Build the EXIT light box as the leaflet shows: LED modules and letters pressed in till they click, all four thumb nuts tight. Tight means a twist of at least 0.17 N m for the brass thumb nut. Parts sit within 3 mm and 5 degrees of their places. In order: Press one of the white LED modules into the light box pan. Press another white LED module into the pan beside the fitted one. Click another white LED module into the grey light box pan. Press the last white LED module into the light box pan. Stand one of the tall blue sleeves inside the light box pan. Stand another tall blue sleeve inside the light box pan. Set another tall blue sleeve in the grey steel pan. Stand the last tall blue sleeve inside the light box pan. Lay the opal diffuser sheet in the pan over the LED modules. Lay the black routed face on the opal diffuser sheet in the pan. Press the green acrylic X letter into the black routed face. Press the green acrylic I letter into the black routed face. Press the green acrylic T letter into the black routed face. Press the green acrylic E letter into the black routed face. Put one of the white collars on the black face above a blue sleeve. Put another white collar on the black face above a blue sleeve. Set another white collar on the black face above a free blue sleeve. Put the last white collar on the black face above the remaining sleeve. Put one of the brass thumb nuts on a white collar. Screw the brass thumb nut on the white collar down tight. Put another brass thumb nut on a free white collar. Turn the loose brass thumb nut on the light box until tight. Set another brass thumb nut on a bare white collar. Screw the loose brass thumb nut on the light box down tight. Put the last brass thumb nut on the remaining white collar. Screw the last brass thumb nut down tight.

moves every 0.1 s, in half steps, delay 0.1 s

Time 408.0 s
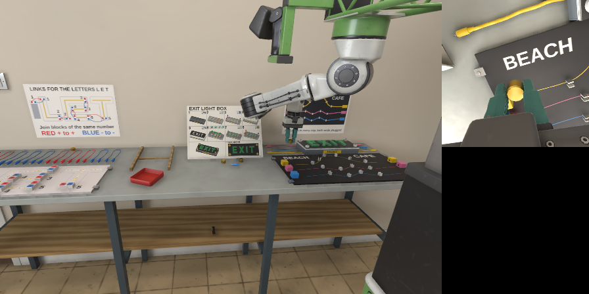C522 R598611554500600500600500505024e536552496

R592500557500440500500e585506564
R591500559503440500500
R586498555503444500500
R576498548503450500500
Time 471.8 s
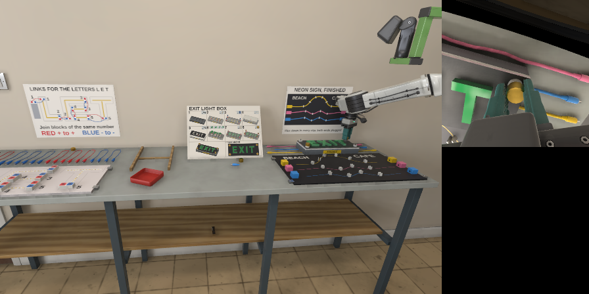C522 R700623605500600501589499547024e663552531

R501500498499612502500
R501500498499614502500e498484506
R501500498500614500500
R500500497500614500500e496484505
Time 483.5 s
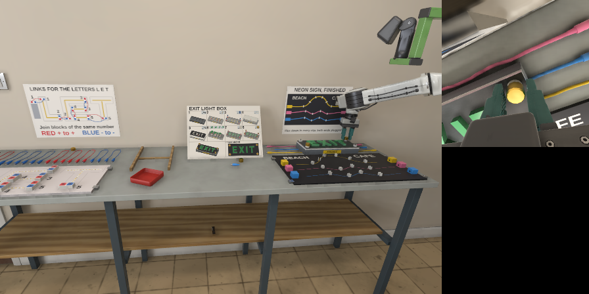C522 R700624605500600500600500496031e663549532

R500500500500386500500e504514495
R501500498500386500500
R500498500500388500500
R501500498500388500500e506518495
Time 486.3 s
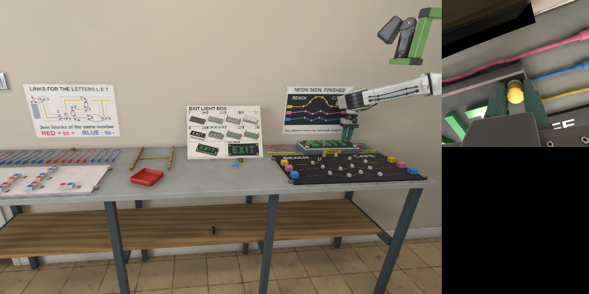C522 R700624605500600500600500496029e663549532

R500500500
R500498500
R500490500e496488502
R500476497
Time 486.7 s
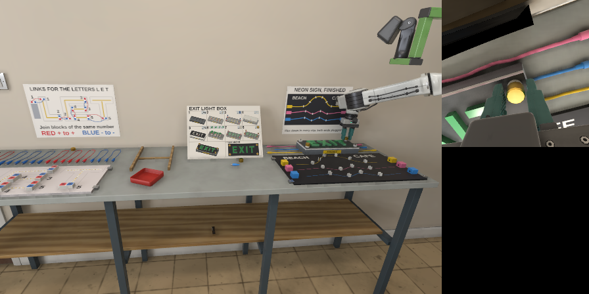C522 R700624605500600500600500496031e663549532

R493462490501500498500
R482458480503500500519
R463464463507498500500
R447476447510496500500
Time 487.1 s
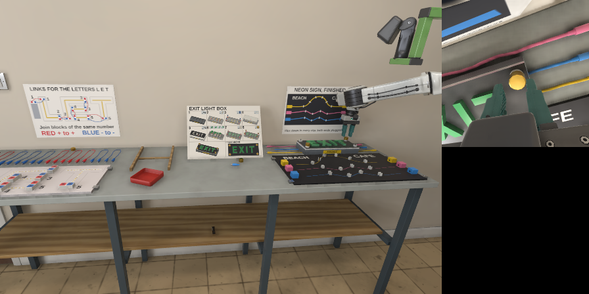C522 R698617603500600502600500496031e659546530

R435488433513496499500e437498410
R431496425513496499500e439498397
R428500423512496501500
R428500423513496502500
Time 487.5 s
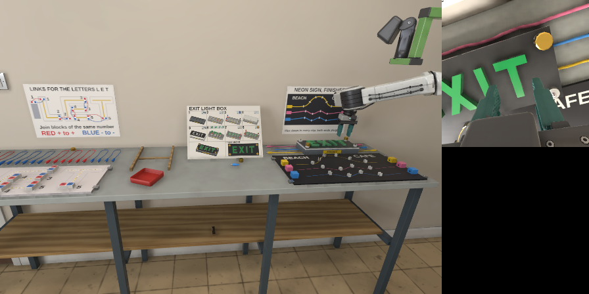C522 R685614589500599511600501499050e646545511

R428500423514496501500
R428498423514496501500
R433498429512496501500e481496387
R440498437510496500500e488492400
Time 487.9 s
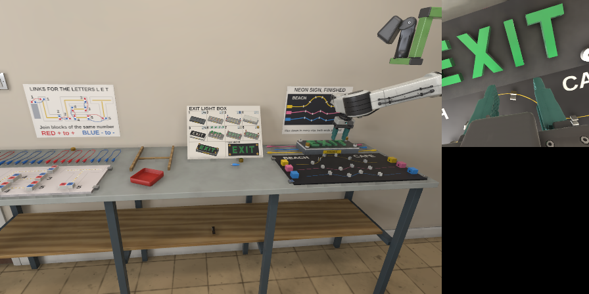C522 R670614573498598521600501502050e638546485

R455500453507496500500
R472500470504498501500
R488500486
hold
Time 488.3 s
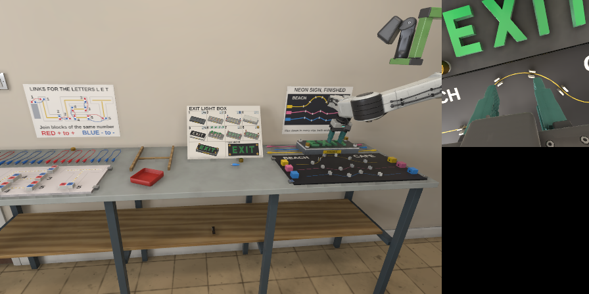C522 R660614562497596527600502505050e637546468

R500500500500500500500
hold
hold
B500501500
B500505500
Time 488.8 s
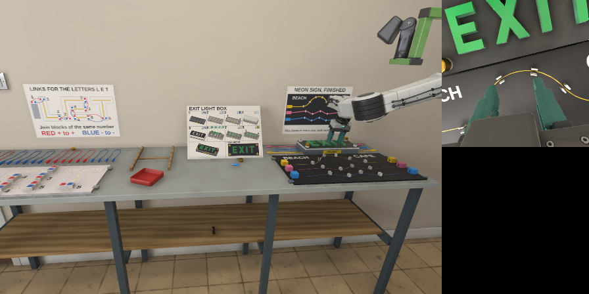C522 R659614562497596527600502505050e637546467

B500509500
B500512500
B500516500
B500520500
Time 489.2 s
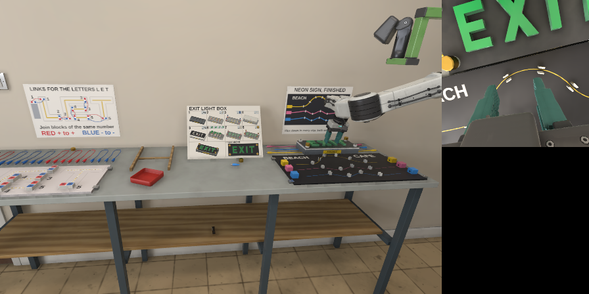C522 R655614561497596527600502505050e633546467

B500523500
B500526500
B500530500
B500533500
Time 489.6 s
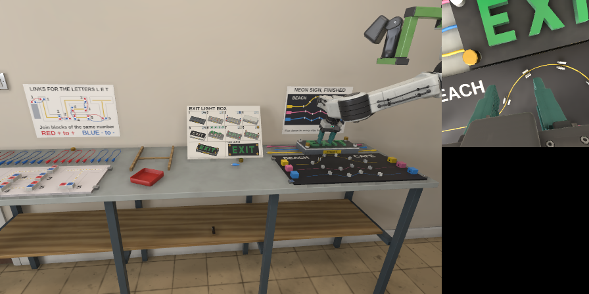C522 R644614560497596527600502505050e623546466

B500536500
B500539500
B500541500
B500543500
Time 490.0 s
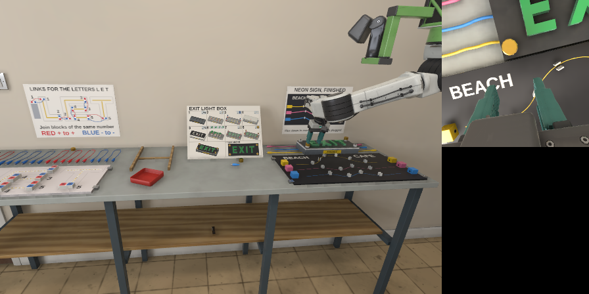C522 R627614558497596527600502505050e607546464

B500546499
B500548500
B500550500
B501551500
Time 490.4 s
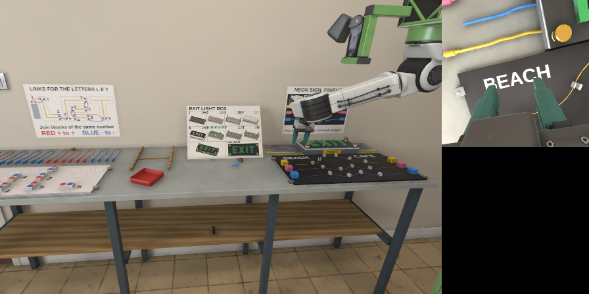C522 R606614556497596527600502505050e587546462

B501552500
B500553500
B500554500
B500555500
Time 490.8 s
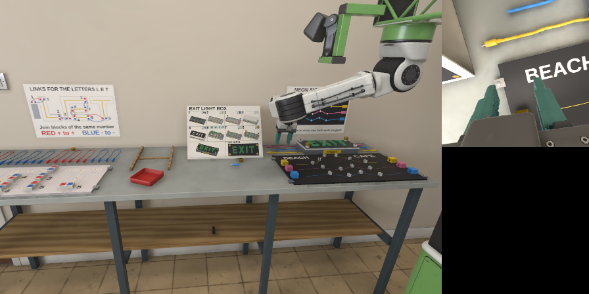C522 R586614554497596527600502505050e564546460

B500556500
B500556500
B500555500
B500554500
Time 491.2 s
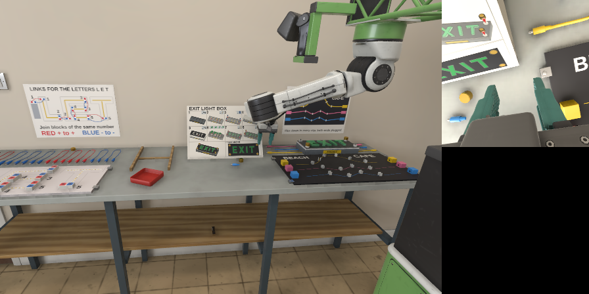C522 R558614551497596527600502505050e539546457

B500554500
B500553500
B500551500
B500550500
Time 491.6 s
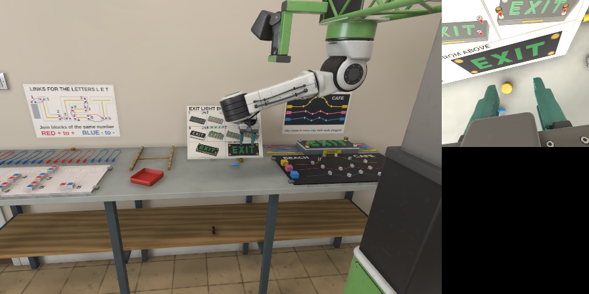C522 R534614548497596527600502505050e515546454

B500549500
B500547500
B500545500
B500542500
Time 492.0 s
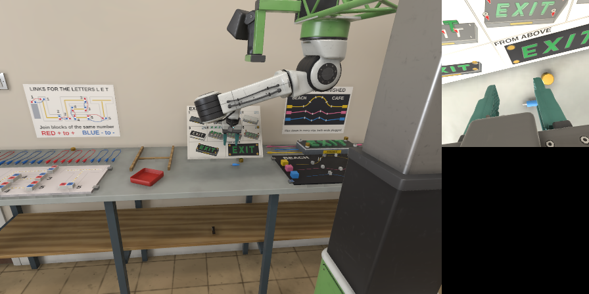C522 R513614546497596527600502505050e493546452

B500540500
B500537500
B500534499
B500532500
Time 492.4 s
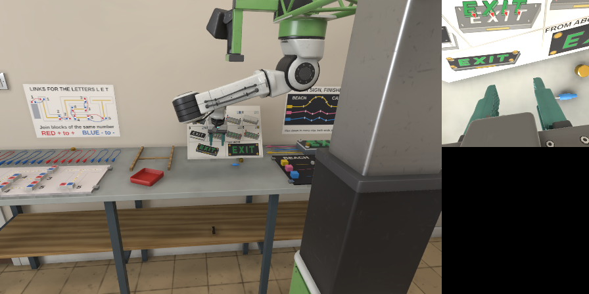C522 R495614544497596527600502505050e475546450

B500528500
B500525500
B500522500
B500518500
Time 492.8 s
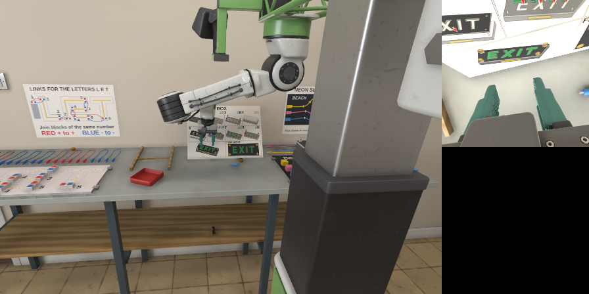C522 R483614543497596527600502505050e462546449

B500514500
B500510500
B500507500
hold
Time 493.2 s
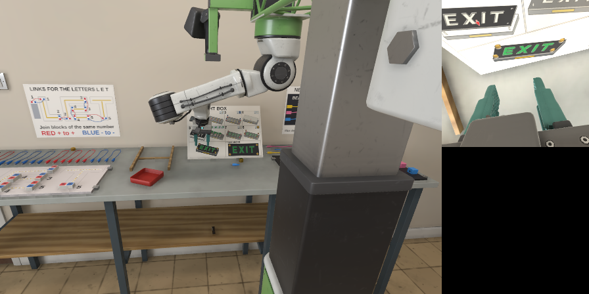C522 R478614542497596527600502505050e456546448

B500502500
B500504500
B500508500
B500511500
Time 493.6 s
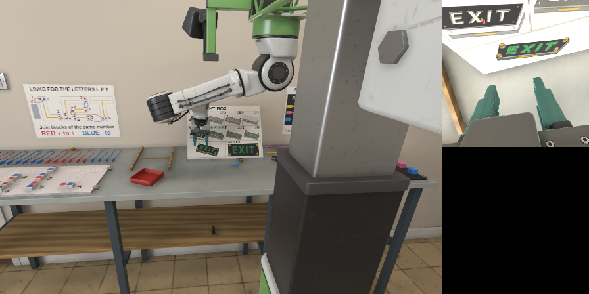C522 R476614542497596527600502505050e454546448

B500514500
B500519500
B500522500
B500525500
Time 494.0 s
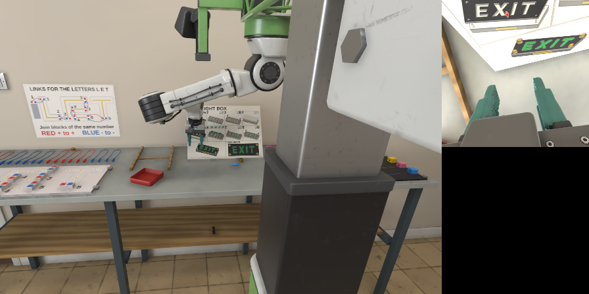C522 R468614541497596527600502505050e447546447

B500529500
B500532500
B500535500
B500538500
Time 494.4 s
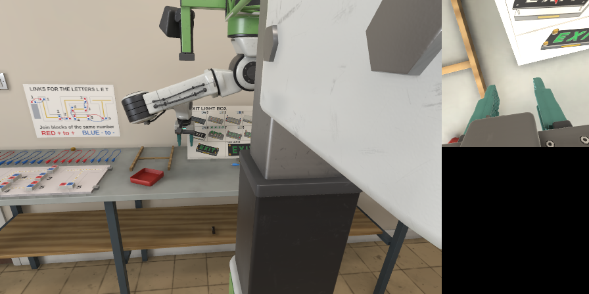C522 R455614540497596527600502505050e435546446

B500540500
B500543500
B500545500
B500547500
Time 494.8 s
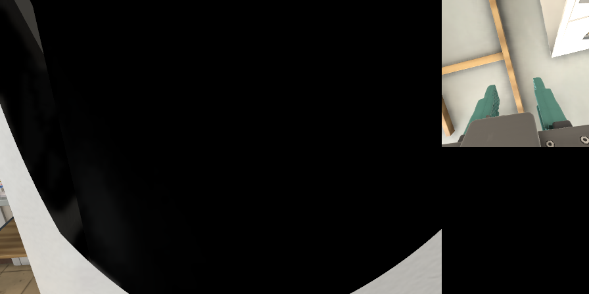C522 R437614538497596527600502505050e417546444

B500549500
B500551500
B500552500
B500553500
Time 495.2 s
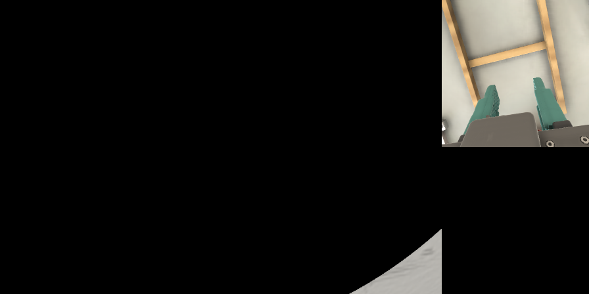C522 R414614535497596527600502505050e395546442

B500554500
B500555500
B500555500
B500555500
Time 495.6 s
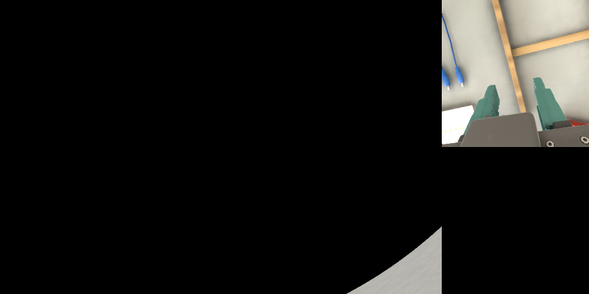C522 R390614533497596527600502505050e371546439

B500555500
B500554500
B500554500
B500553500
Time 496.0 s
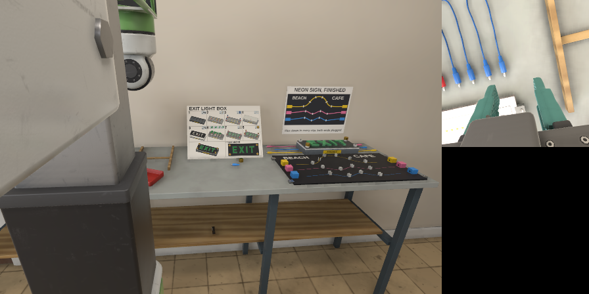C522 R366614530497596527600502505050e346546436

B500552500
B500551500
B500549501
B500547501
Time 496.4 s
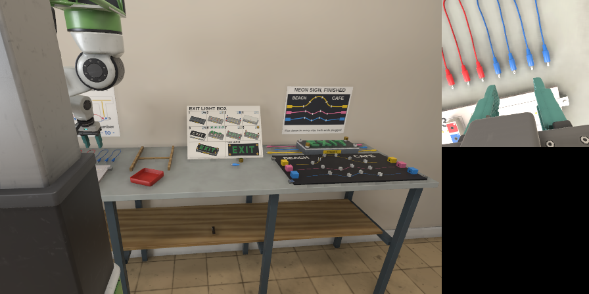C522 R346614528497596527600502505050e323546434

B500545500
B500543500
B500541500
B500538500
